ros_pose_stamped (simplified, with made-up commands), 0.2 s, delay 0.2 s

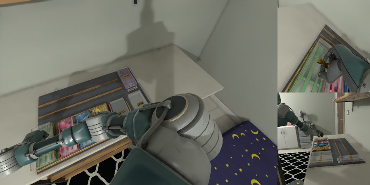R 585 124 69, 5 -1 -100, 87 -50 4, 6, tips 17 30 106, 19 58 108, 7 45 65, -10 41 58, -22 42 52. Base. Head -56 55. Camera 95 -60 714, 32 -47 -82, -83 -56 0
pose: {position: {x: 0.5850, y: 0.1238, z: 0.0687}, orientation: {x: 0.866, y: 0.500, z: 0.017, w: 0.016}}
gripper: {position: 0.0060}
thumb: {thumb_x: 0.0174, thumb_y: 0.0303, thumb_z: 0.1060}
index: {index_x: 0.0187, index_y: 0.0577, index_z: 0.1076}
middle: {middle_x: 0.0066, middle_y: 0.0449, middle_z: 0.0648}
ring: {ring_x: -0.0104, ring_y: 0.0414, ring_z: 0.0578}
little: {little_x: -0.0219, little_y: 0.0415, little_z: 0.0519}
base: {forward: 0.0000, left: 0.0000, turn_left: 0.000}
head: {pan: -0.972, tilt: 0.960}

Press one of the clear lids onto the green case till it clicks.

pose: {position: {x: 0.5882, y: 0.1210, z: 0.0479}, orientation: {x: 0.868, y: 0.496, z: 0.025, w: 0.015}}
gripper: {position: 0.0023}
thumb: {thumb_x: 0.0172, thumb_y: 0.0318, thumb_z: 0.1048}
index: {index_x: 0.0186, index_y: 0.0541, index_z: 0.1059}
middle: {middle_x: 0.0066, middle_y: 0.0450, middle_z: 0.0648}
ring: {ring_x: -0.0106, ring_y: 0.0415, ring_z: 0.0578}
little: {little_x: -0.0215, little_y: 0.0416, little_z: 0.0517}
base: {forward: 0.0001, left: 0.0001, turn_left: 0.000}
head: {pan: -0.970, tilt: 0.960}
